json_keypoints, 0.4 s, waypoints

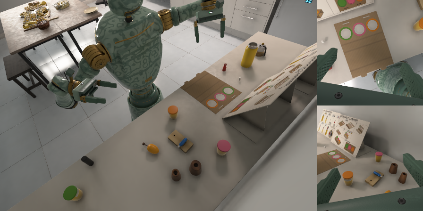R 384 -317 316, 74 65 -16, 67 -69 29, 110. L 451 230 325, 34 -20 -92, -55 -83 -2, 110. Base. Camera 894 -394 762, -54 31 -78, 64 76 -14
{"right": {"points": [294.8, -395.3, 335.7, 340.2, -272.4, 297.4, 427.0, -361.5, 335.1]}, "left": {"points": [409.5, 254.9, 434.5, 414.9, 176.1, 323.1, 486.7, 284.4, 325.9]}, "base": [0.0, 0.0, 0.000]}

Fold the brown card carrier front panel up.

{"right": {"points": [294.1, -394.7, 335.7, 339.7, -271.9, 297.3, 426.4, -361.1, 335.0]}, "left": {"points": [409.6, 255.9, 433.7, 415.3, 176.9, 322.5, 487.1, 285.2, 325.2]}, "base": [-10.4, 88.5, -0.015]}
